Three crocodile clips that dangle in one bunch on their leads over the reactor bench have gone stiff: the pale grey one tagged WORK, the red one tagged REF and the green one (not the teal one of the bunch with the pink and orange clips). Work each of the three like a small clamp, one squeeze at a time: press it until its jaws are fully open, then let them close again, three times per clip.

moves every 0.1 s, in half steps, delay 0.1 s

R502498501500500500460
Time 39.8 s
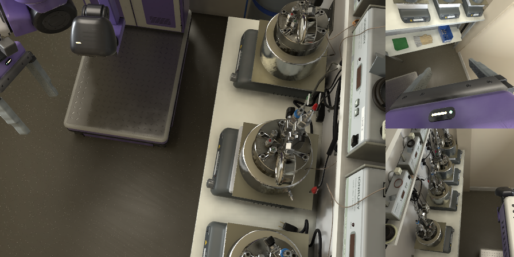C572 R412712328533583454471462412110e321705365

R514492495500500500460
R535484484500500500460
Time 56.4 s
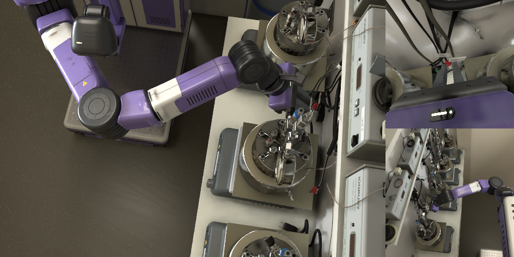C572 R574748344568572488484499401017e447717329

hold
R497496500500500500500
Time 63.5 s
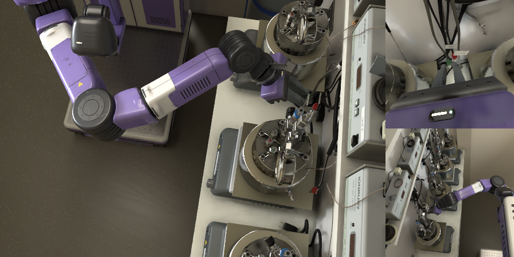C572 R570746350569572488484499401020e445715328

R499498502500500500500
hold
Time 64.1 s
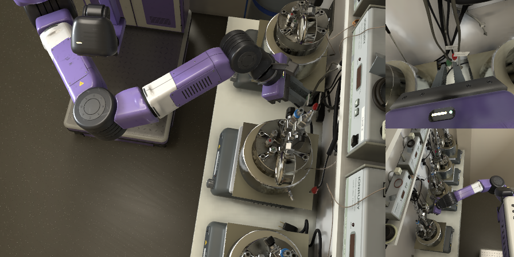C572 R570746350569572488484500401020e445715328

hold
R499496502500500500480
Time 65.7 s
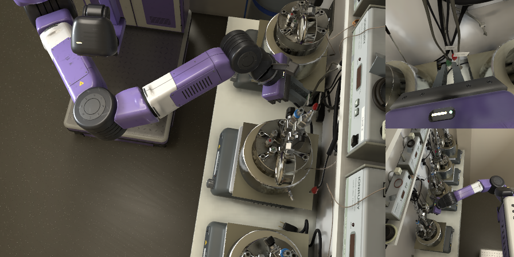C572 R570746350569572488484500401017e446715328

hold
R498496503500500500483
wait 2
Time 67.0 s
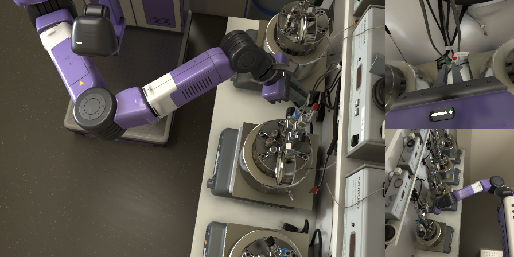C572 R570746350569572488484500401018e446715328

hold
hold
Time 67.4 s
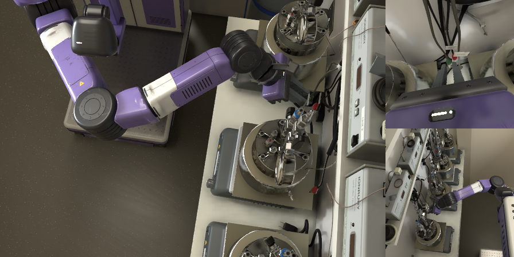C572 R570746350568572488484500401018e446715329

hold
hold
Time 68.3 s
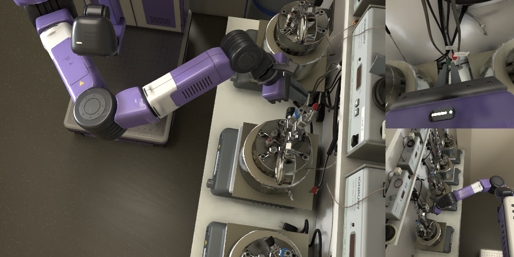C572 R570746350568572489484500401008e446715329

hold
hold
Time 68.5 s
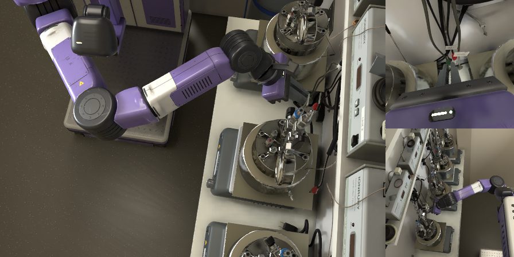C572 R570746350569572488484499401012e445715328

hold
hold
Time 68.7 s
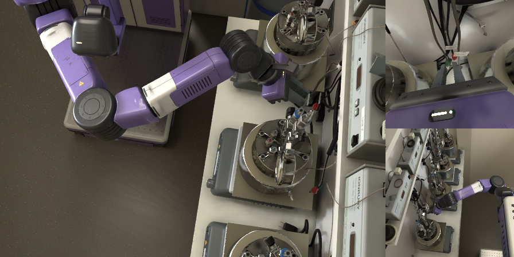C572 R570746350569572488484499401020e445715328

R492494504
R482492504
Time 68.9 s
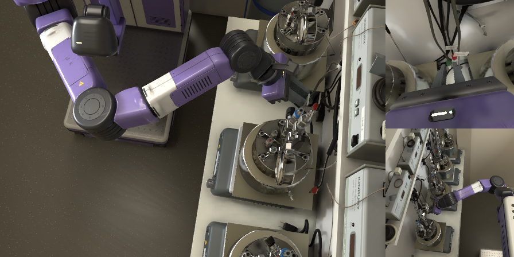C572 R570746350569572488484499401020e445715328

R465486506
R451478508
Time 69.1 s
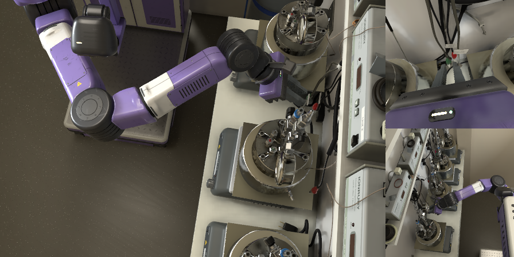C572 R566745350569572488484499401020e442714327

R436468512
R421458515
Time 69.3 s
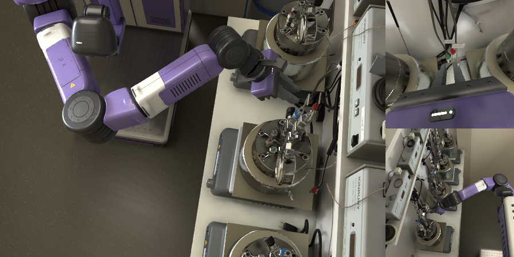C572 R560742351569571488484499401020e437713325

R411450515
R410446517
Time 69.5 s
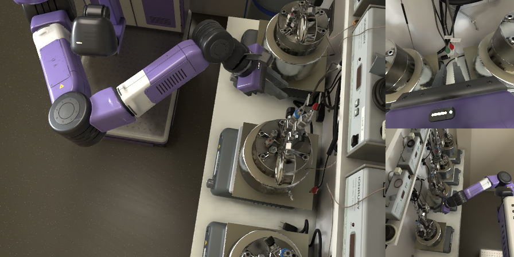C572 R551737353569571488484499401020e430709323

R422452514
R439460511
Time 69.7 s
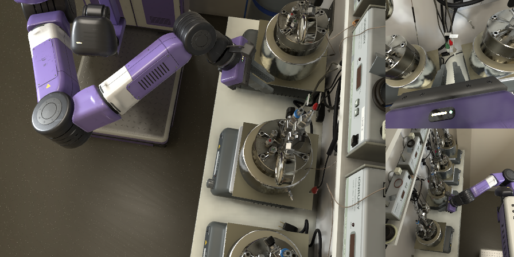C572 R542732355569571488484499401020e424706322

R461472508
hold
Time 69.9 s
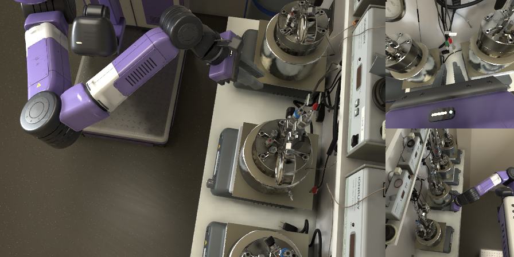C572 R537729355569571488484499401020e420705322

R496496502
hold
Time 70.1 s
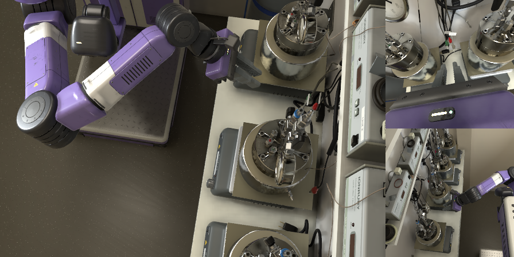C572 R537729355569572488484499401020e420704322

hold
hold
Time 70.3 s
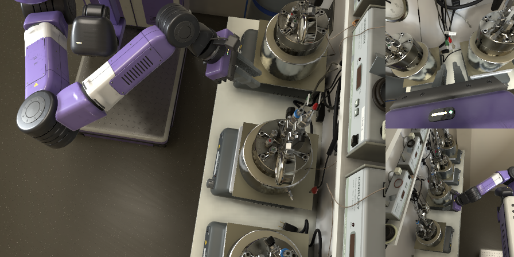C572 R537729355569572488484499401020e420704322

R499498502
hold
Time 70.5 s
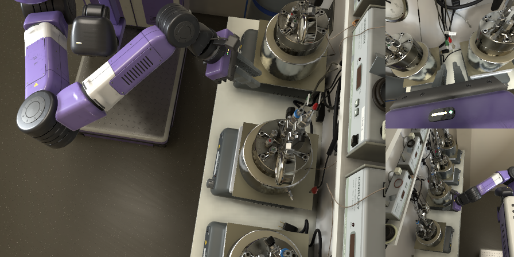C572 R537729355569572488484499401020e420704322

hold
hold
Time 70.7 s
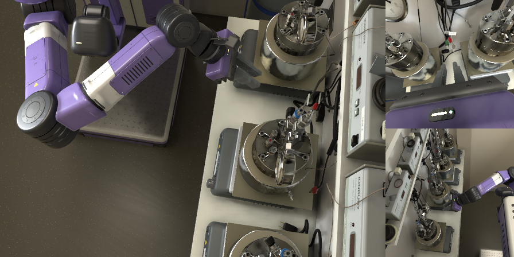C572 R537729355569572488484499401020e420704322

hold
hold
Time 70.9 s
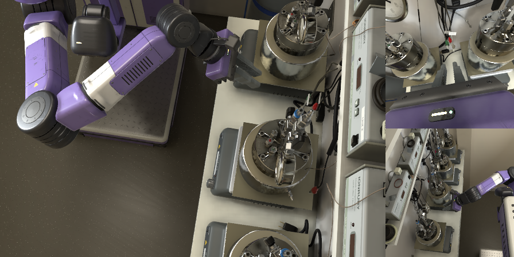C572 R537729355569572488484499401020e420704322

done
